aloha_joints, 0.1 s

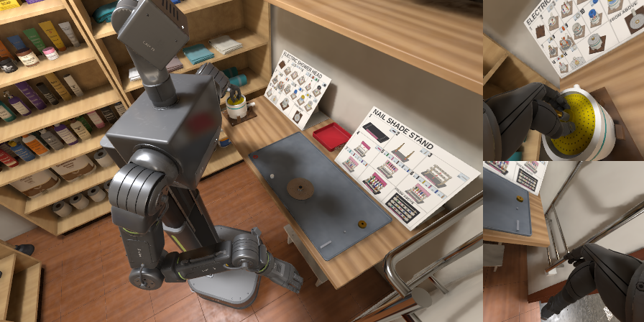R joints -17 18 -9 131 3 -75 19, 380 -199 138, 0 0 -100, 100 0 0, 81, tips 13 -10 103, 18 89 104, 3 90 105, -11 90 102, -24 88 86. L joints -45 16 82 80 59 -55 -21, -45 692 120, 0 -2 -100, -45 -89 2, 21, tips 13 -22 105, 20 -55 106, 5 -56 105, -9 -35 49, -18 -34 44. Torso joints 930. Base. Camera 399 -407 925, -26 60 -75, 96 27 -11
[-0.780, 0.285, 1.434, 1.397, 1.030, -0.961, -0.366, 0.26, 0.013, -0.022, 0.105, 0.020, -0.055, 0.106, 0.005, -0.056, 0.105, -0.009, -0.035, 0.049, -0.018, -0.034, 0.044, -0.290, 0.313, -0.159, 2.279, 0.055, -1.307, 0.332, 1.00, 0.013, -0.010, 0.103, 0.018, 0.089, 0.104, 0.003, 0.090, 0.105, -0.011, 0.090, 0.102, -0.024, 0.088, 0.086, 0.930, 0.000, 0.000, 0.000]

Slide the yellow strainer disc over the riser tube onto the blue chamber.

[-0.780, 0.285, 1.434, 1.398, 1.030, -0.962, -0.366, 0.24, 0.013, -0.022, 0.105, 0.020, -0.055, 0.105, 0.005, -0.056, 0.105, -0.009, -0.035, 0.049, -0.018, -0.034, 0.044, -0.290, 0.313, -0.159, 2.279, 0.055, -1.307, 0.332, 1.00, 0.013, -0.010, 0.103, 0.018, 0.089, 0.104, 0.003, 0.090, 0.105, -0.011, 0.090, 0.102, -0.024, 0.088, 0.086, 0.930, 0.000, 0.000, 0.000]
